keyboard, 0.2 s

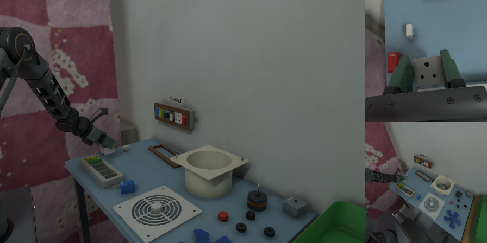R -316 357 964, 57 65 50, 65 0 -76, 45. Base. Camera 1242, 0 27 96, 100 1 0

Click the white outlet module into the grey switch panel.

> d10 r9 s38 x10
